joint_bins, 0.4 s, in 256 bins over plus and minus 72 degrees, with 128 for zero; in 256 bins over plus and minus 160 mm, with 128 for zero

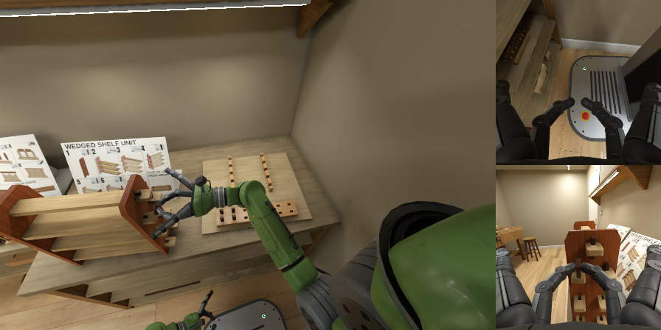R joints -14 -43 80 67 109 -78 36, 436 124 1103, 18 98 4, 98 -18 -1, 126, tips 19 -102 130, 18 101 130, -18 9 146, -18 -10 146. L joints 35 -22 11 54 63 -91 -28, 181 92 544, 0 -71 -71, -100 0 0, 126, tips 18 100 131, 18 -101 130, -18 -13 146, -18 12 146. Torso joints 710. Base. Head -18 48. Camera 105 -24 1556, 64 -21 -74, -31 -95 0

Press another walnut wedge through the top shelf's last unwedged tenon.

120 132 126 125 123 137 125 255 128 128 128 128 128 128 128 128 128 128 128 128 128 128 128 128 128 128 128 255 128 128 128 128 128 128 128 128 128 128 128 128 128 128 128 128 128 128
